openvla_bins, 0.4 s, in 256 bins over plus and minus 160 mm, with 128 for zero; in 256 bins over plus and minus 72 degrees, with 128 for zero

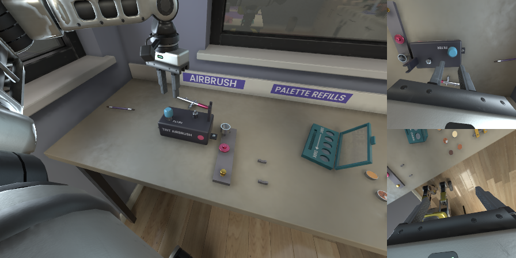R 393 49 82, 0 71 70, 85 36 -37, 110. L -71 -114 472, -2 73 69, -86 -37 37, 34. Base. Head 31 45. Camera 408, 0 -71 -70

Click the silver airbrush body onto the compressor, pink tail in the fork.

128 128 128 128 128 128 255 139 125 159 124 182 180 78 128 128 128 128 128
